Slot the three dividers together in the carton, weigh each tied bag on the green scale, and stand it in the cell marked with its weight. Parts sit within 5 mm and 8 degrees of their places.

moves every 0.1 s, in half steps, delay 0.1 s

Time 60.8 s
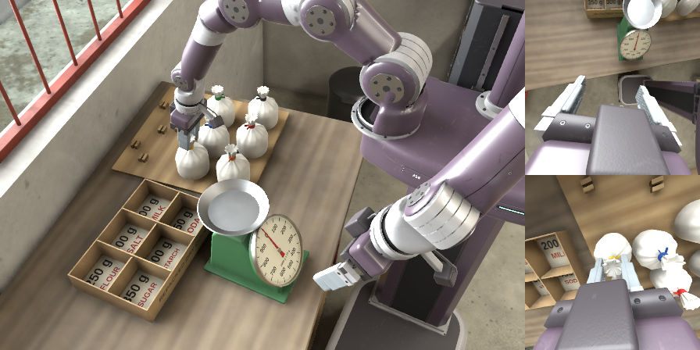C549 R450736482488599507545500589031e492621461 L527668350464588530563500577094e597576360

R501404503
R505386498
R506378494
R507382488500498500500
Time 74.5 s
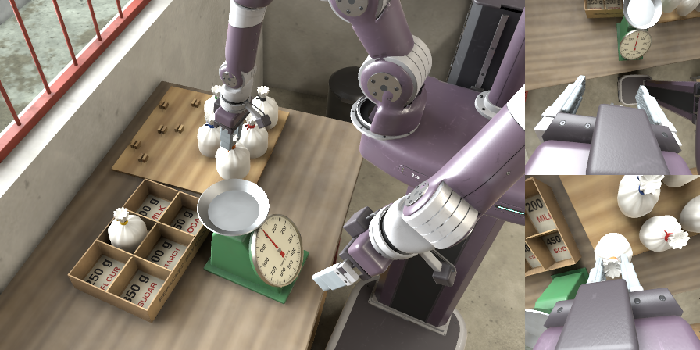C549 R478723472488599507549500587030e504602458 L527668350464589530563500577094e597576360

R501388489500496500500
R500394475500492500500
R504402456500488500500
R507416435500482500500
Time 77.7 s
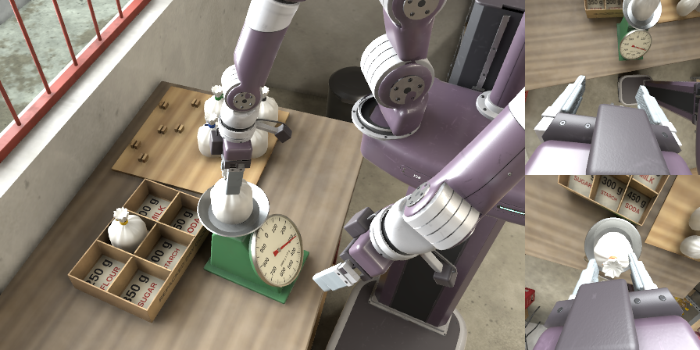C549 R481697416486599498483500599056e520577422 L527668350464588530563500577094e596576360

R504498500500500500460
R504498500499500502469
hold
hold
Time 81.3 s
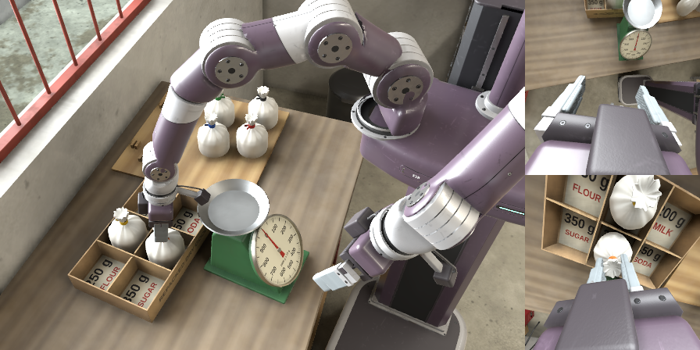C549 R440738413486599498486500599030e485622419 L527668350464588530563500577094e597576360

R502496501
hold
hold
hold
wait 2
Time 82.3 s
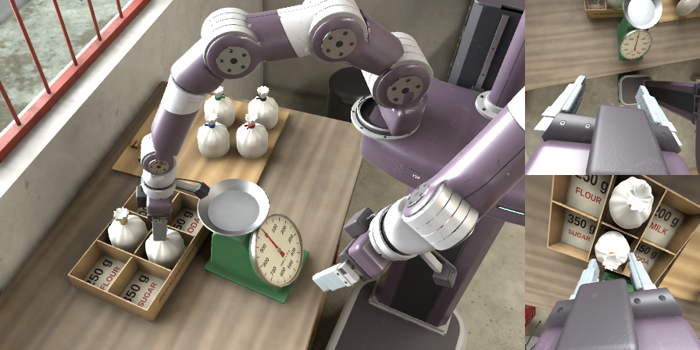C549 R441730415485599499489500599054e487614421 L527668350464588530563500577094e597576360

R522462586500520504500
R526480604500526504503
R528488610500528504500
R529490611502530505500
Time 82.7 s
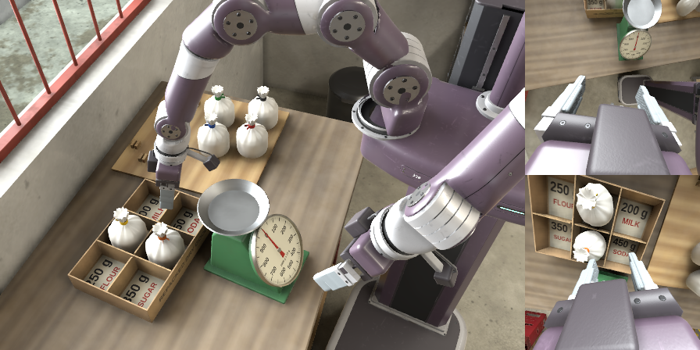C549 R446725435481598501506500600057e491607433 L527668350464588530563500577094e596576360

R529490611502530505500
R529490611502530505500
R528488612503530506500
R530488613503530506503
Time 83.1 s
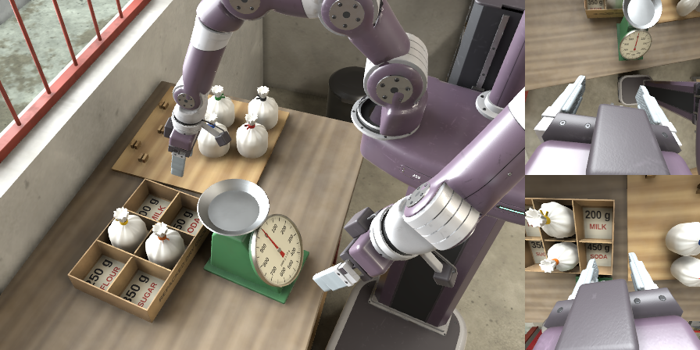C549 R451723458478597506527500596057e495604446 L527668350464588530563500577094e596576360

R530488613503530506500
R530488613504530505500
R531488616504528505500
R532490614504528505500
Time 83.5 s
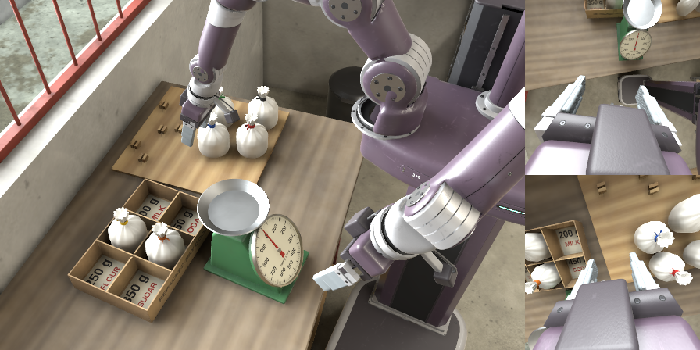C549 R456721478476596512545500590060e499604455 L527668350464588530563500577094e596576360

R530490613504528505500
R530496606504526505500
R522514579502518504500
R514528545
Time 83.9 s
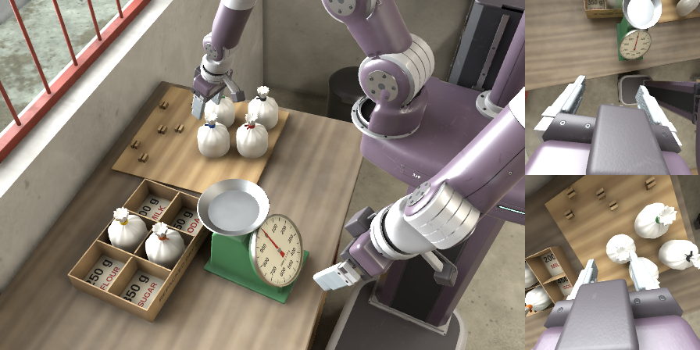C549 R462721501476595518561501579060e504606469 L527668351464588530563500577094e596576360

R508522518502504501500
R504508505
hold
hold
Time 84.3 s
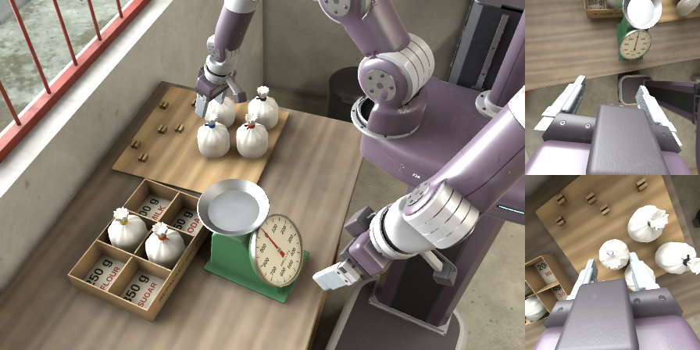C549 R462725503476595519563500578060e504609470 L527668350464588530563500577094e596576360

R502524501
R500548500502498501500
R501554498
R501544498500500500460
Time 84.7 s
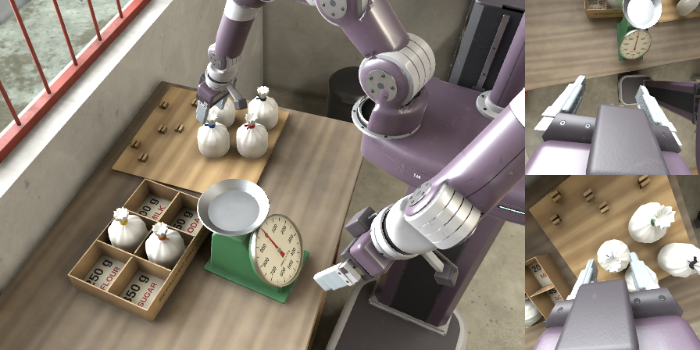C549 R462732503476595519562500579060e502616472 L527668351464588530563500577094e596576360

R503528499500500500460
R503510499500500500460
R504502498500500500490
R504502498500500500490
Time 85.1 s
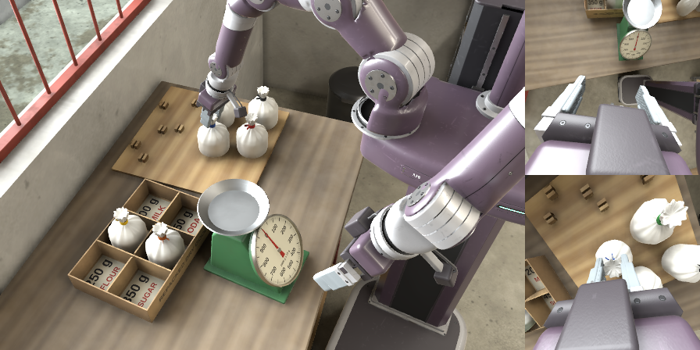C549 R462736503476595520562500578031e502619472 L527668350464588530563500577094e596576360

R504502498500500500490
hold
hold
hold
R504474498
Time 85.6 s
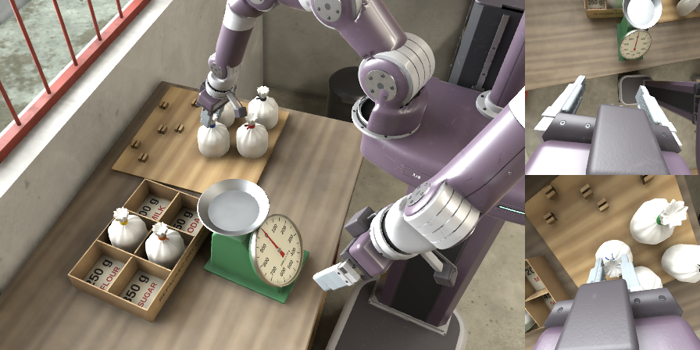C549 R462736503475595520562500579031e502619472 L527668350464588530563500577094e596576360

R503444495
R502412488500498500500
R509398473500496500500
R511396456500492500500
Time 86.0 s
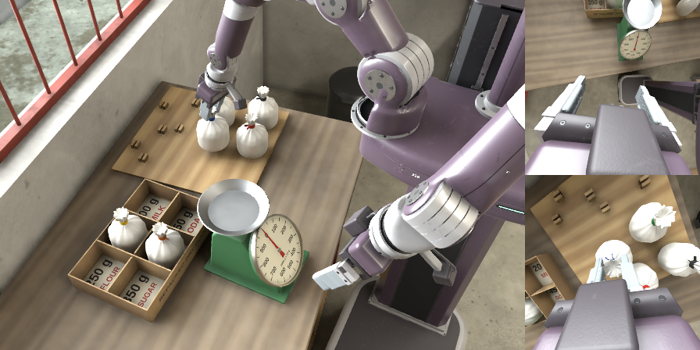C549 R462724501476595519561500579031e505605468 L527668351464589529563500577094e597576360

R515408442500490500500
R517424425500486500500
R517436413500484500500
R518444402498480499500
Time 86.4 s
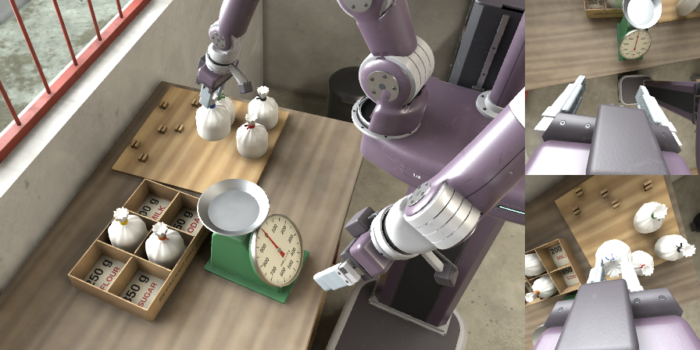C549 R465707490474595518556500583031e510593460 L527668350464588530563500577094e596576360

R520452399498478499500
R521456397500476500500
R521456397500476500500
R521454397498474499500
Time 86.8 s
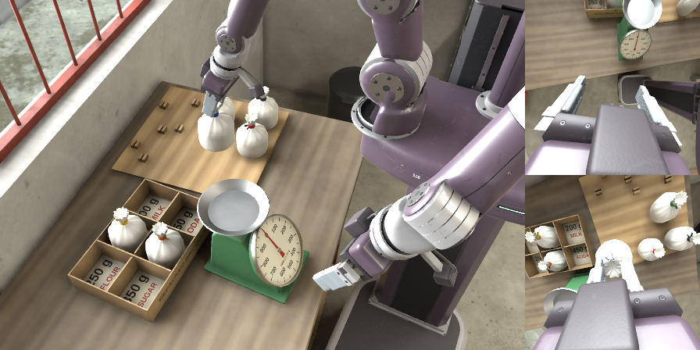C549 R469697470472595514543499591031e516582448 L527668350464589530563500577094e596576360

R521456394498472499500
R521456394498468499500
R521456394500468500500
R521454394500466500500
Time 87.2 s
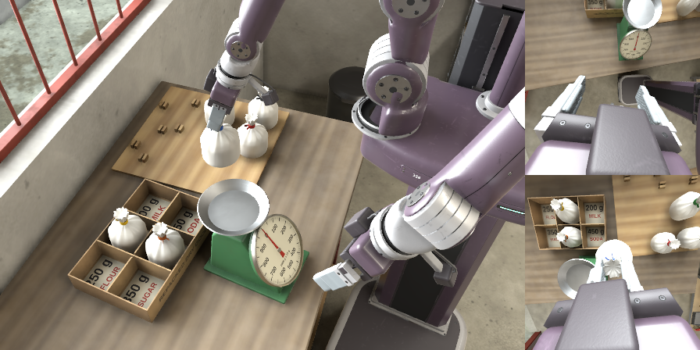C549 R473689449470595508524499597031e525574436 L527668350464588530563500577094e596576360

R522456395497464501500
R523468394497464501500
R522486400498464499500
R518526419500470500500
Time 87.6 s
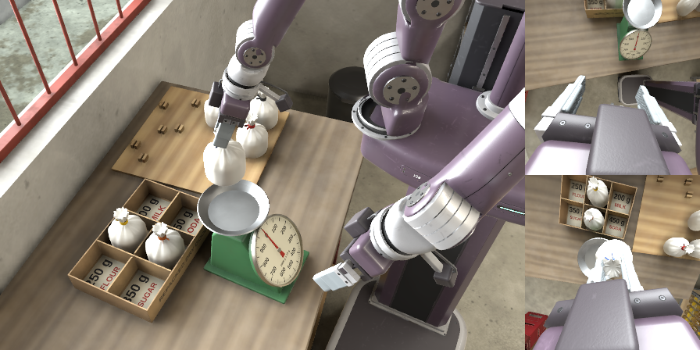C549 R477681428469595500499500600031e534568428 L527668350464588530563500577094e596576360

R514562443498478499500
R509566468
R505550487e446526486 Le500502500
R506534497499498502500e458520492
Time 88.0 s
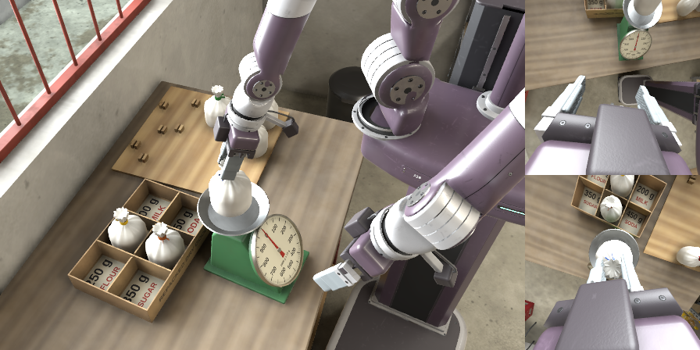C549 R479691416470595495484500599031e527573424 L527668350464588530563500577094e596576360

R507522499e471516495
R506512501500500500500e481512496
R504506500501500498525e489506499
R503502499e496504500
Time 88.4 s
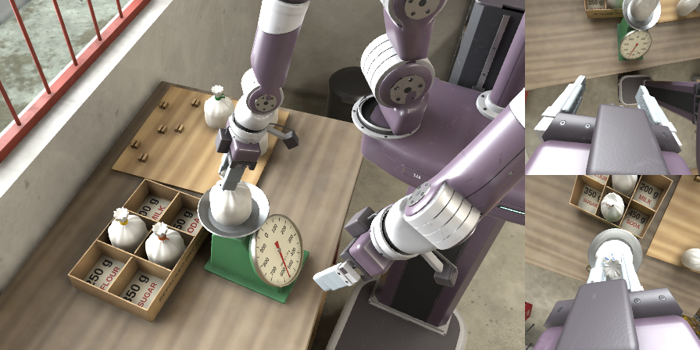C549 R479696415469595495483500599031e520576422 L527668350464588530563500577094e596576360

Re500502500
R504496500
R509494500
hold
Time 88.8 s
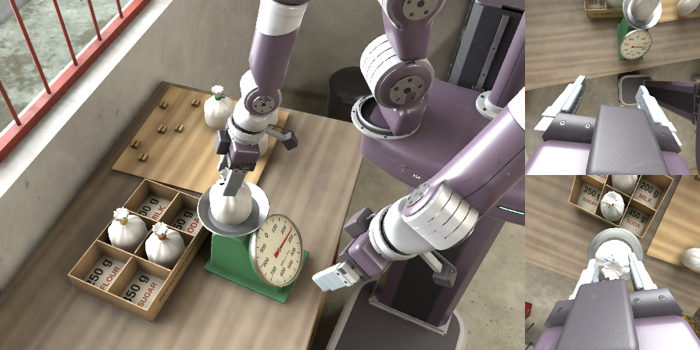C549 R479697415470595495483500598056e520576422 L527668350464588530563500577094e596576360

hold
hold
hold
R503498502
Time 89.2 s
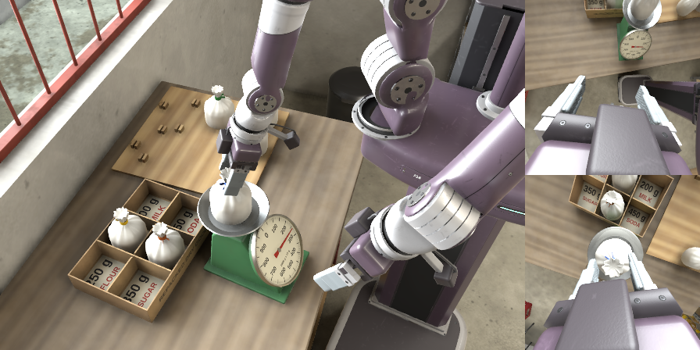C549 R480696415470595495483500598056e521576422 L527668350464588530563500577094e596576360

hold
hold
hold
R500496500499500511500
R496494500495500520500
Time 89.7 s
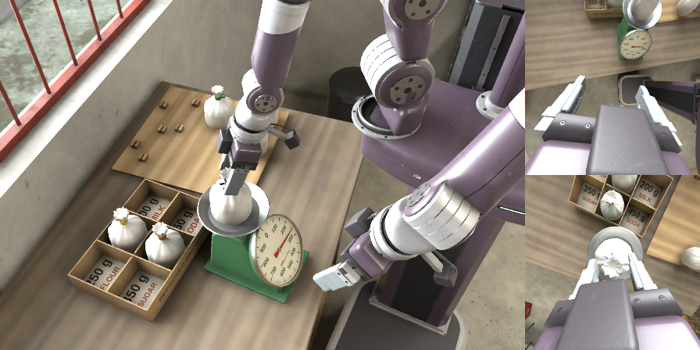C549 R480696415470595495483500598056e521576422 L527668350464588530563500577094e596576360

R496492500495502525500
R497492501494502522500
R499494502497500514500
hold
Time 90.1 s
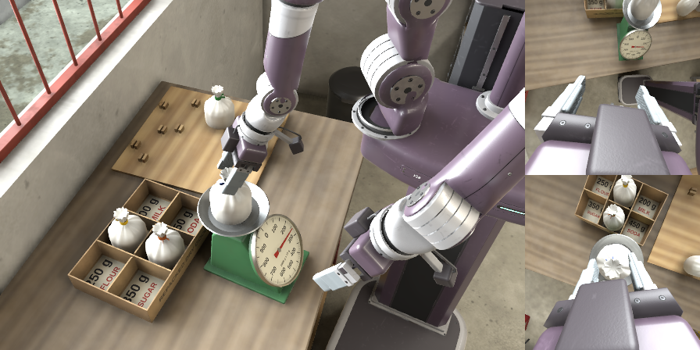C549 R478695415456589492483500599056e522577423 L527668350464588530563500577094e596576360

hold
R503500499500500500460
R503498499500500500460
R504498500500500500465
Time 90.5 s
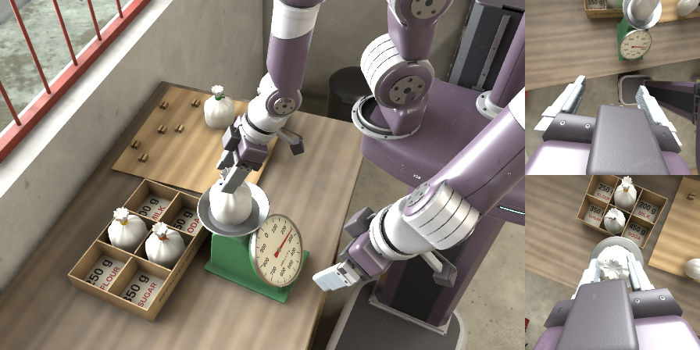C549 R478695415454588492483500599035e522577423 L527668350464588530563500577094e596576360

hold
R504494500
R503472502
R497450501
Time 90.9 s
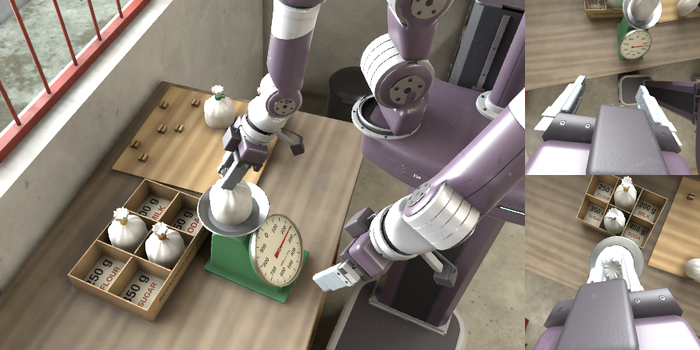C549 R479695415454588492483500599031e524575423 L527668350464588530563500577094e596576360

R471446495
R441456487
R412478480
R400498478501498503500
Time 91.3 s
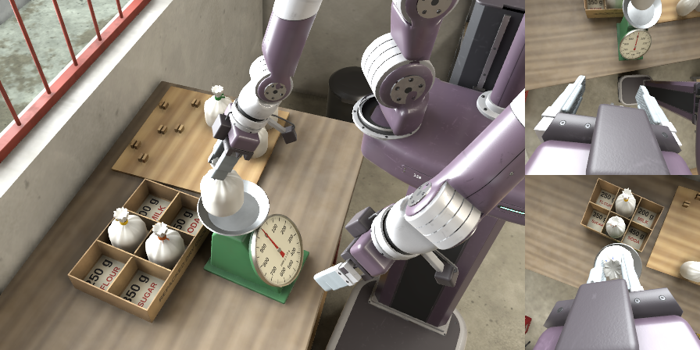C549 R470685413454589492483500599031e525572423 L527668350464588530563500577094e596576360

R395508478
R397508479
R398506477
R400504478
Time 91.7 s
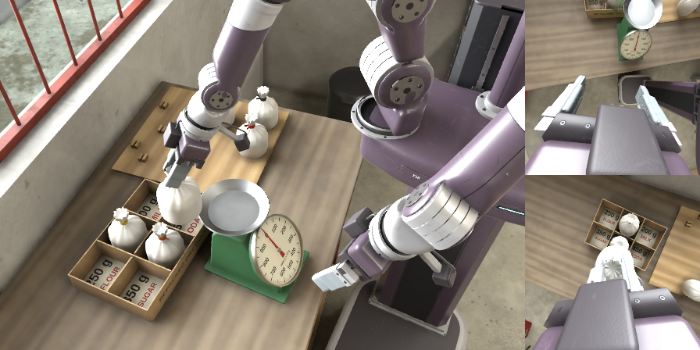C549 R447688409454589492482500598031e511580420 L527668350464588530563500577094e597576360

R400508478
R399512480
R399522480
R405534481499498502500
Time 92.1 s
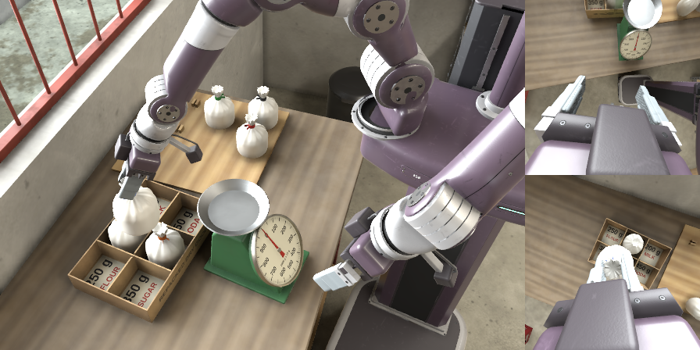C549 R428691405454589492482500598031e501588418 L527668350464588530563500577094e597576360

R419554482
R433570485
R453584490
R469588494
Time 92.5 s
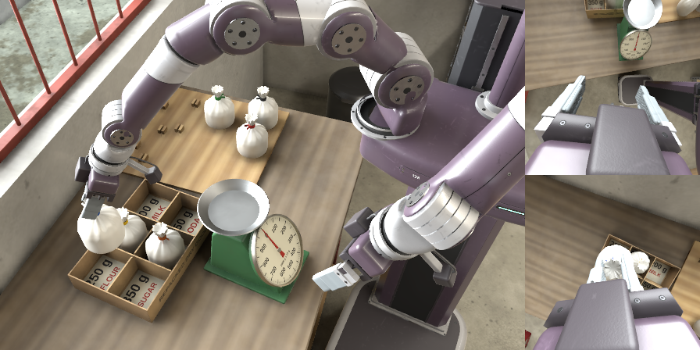C549 R408705401455589491482500598031e486610415 L527668350464588530563500577094e597576360

R486574497
R498554499
R503526499
R504506500
